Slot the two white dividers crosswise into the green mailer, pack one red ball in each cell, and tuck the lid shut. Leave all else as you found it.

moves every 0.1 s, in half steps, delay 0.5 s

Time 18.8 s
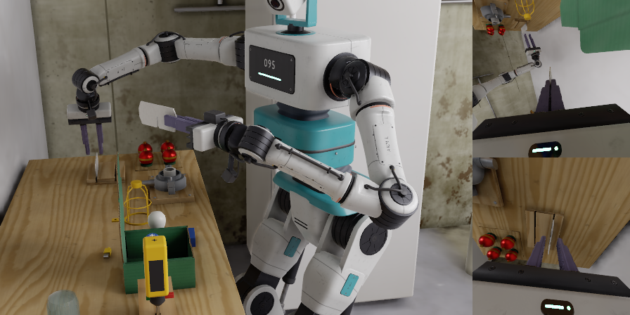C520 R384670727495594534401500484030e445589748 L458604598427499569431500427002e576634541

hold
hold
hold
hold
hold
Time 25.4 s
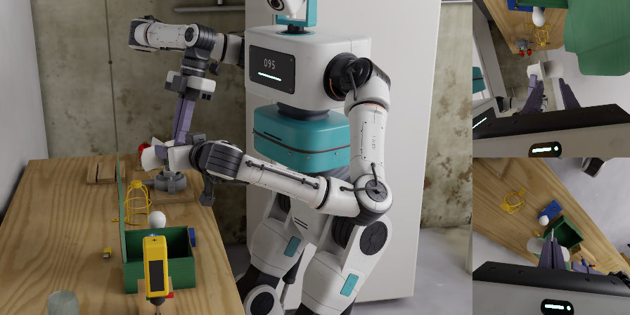C520 R466629609480595477578501437002e435571685 L462617584452531582413494452040e564624534

R423572447494442501500 L581552396434512468500e516442487
R437554461494458501500 L581564394434512468500e533440489
R460530478496476501500 L579564399439510469500e533450493
R480512491 L563550423454508475500e524468496
R491504497498498502500 L539532451469506485500e516482500
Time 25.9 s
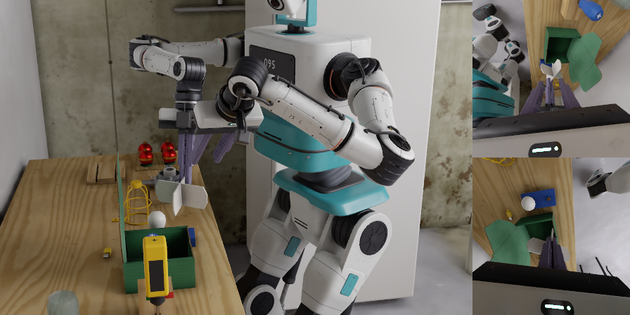C520 R463648592499595470600499493002e435584682 L485618556473584547408491462040e567601525

L517514477485504492500e504488499
L505504495e502498500
hold
hold
hold
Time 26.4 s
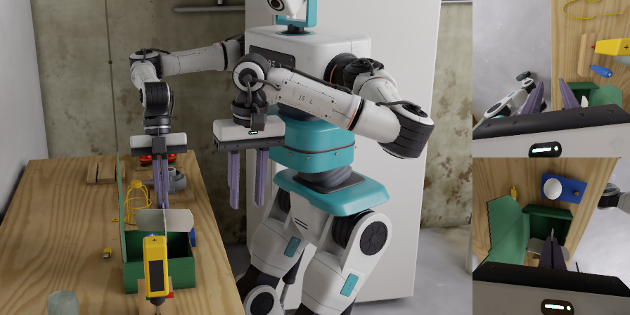C520 R454656586505594468599500515002e435590682 L503632533499600502404499472040e575590524

hold
R494512499500496500500
R486526498500490500500 L500500500
R481546497498488498500
R482562499498488500500
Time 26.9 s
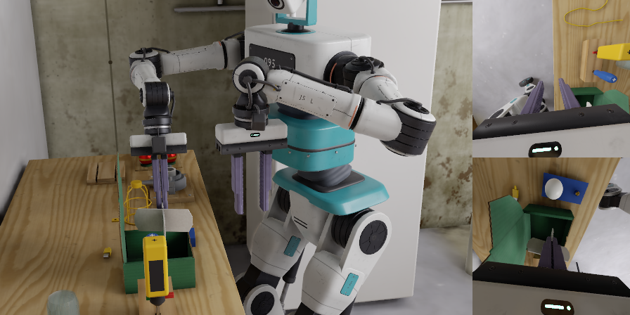C520 R454656586505594467599500515002e435590682 L504633532500600500404500473040e575589524

R488572500
R498574498500498500500
R500566500
R500552500
R500534500
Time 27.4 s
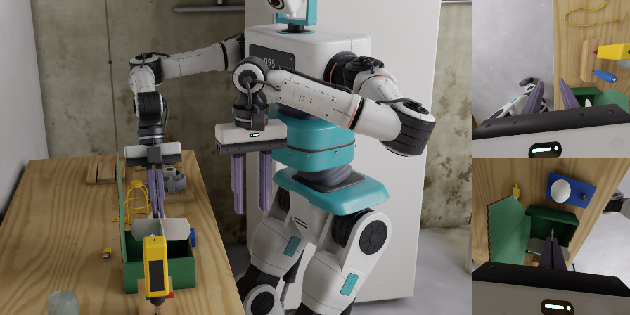C520 R450666586508594467597500524002e436596682 L504633532500600500404500473040e575589524

R500516500500502500500
R502504500500508500500
R502500502500514500500
R502500502500516500500
R502500500500514500514
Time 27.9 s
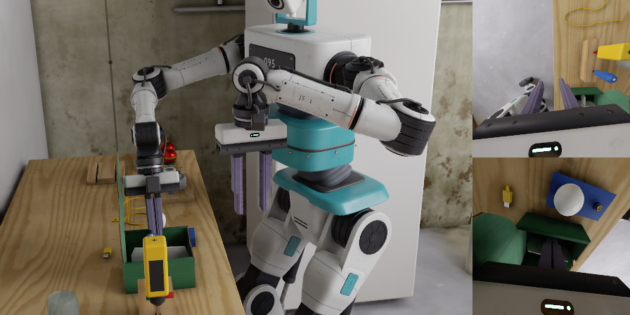C520 R450682586508594468597500525002e438604681 L504633532500600500404500473040e575589524

hold
hold
hold
hold
hold
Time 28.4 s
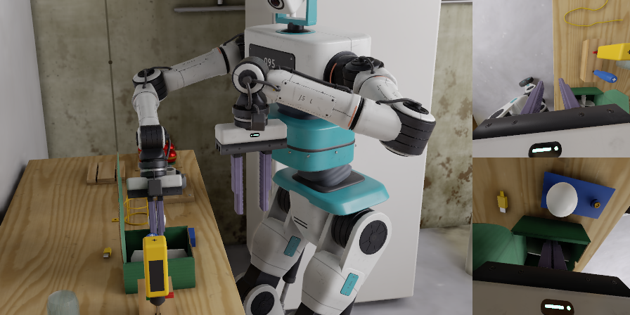C520 R450682586505594467599500513002e438604682 L504633532500600500404500473040e575589524

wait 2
R500476500
R500448502
R499424506
R496410513502498502508
R495418533504494501500
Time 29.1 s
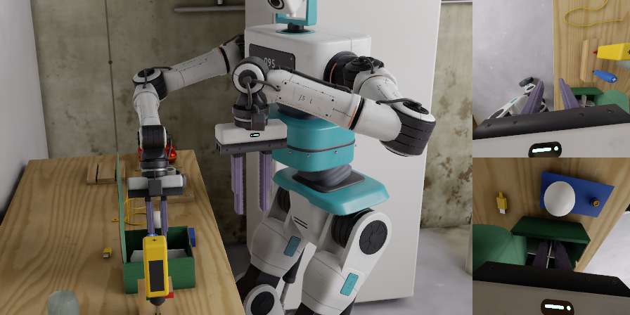C520 R450682586504594467599500513016e438604682 L504633532500600500404500473040e575589524

R493436558504490501500
R487460585505486503500
R482480608507482507500
R481494624511480506500
R480502635511478506500
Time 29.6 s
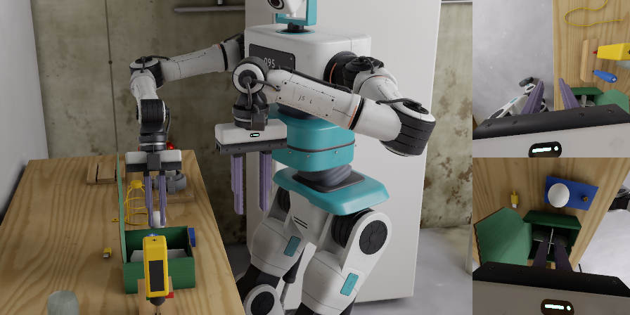C520 R450663590504595468599501515024e435594686 L504633532500600500404500473040e575589524

R479504639511476506500e512486616
R479504639511476506500e522484616
R479504637511476506500
R479504637511478506500
R479506639513478506500
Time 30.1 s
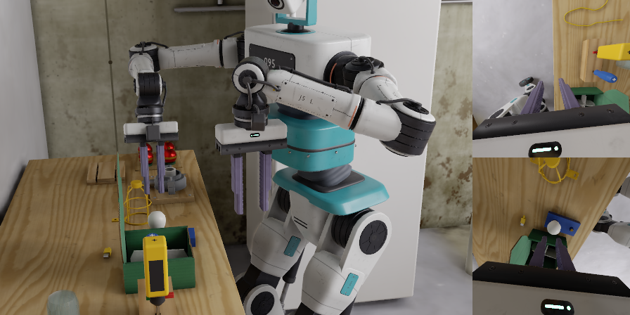C520 R444657620503597474595506532024e432589712 L504633532500600501404500473040e575589524

R479506639513476506500
R479504639511476506500
R477504639511478506500
R477504637511478506500
R477502637511478508500
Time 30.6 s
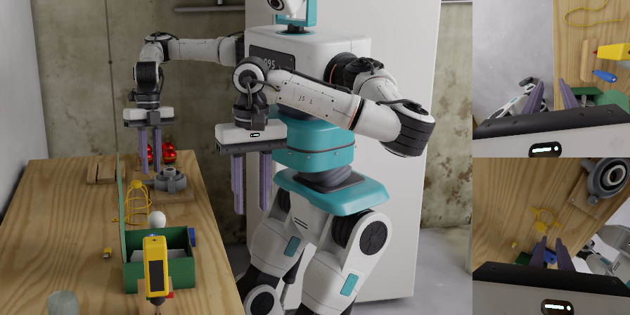C520 R438657657501599483585508552024e442587744 L504633532500600501404500473040e575590524

R479502637511478508500
R479502637511476506500e591498551
R476502635511476506500e587502539 Le500496500
R476502635511478508500e584500532
R478502635511478508500e576498523
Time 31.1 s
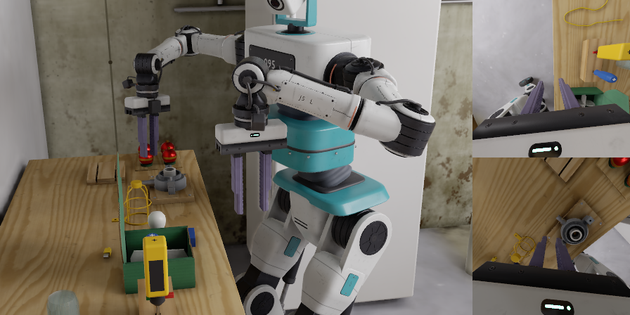C520 R431658695496600492571508570024e466585769 L504633532500600501404500473040e575590524

R478504633511476506500e565498516
R480518618511476506500e550498510
R483532600511478506500e533494505
R489538571511482506500e519498503
R493538544509486505500
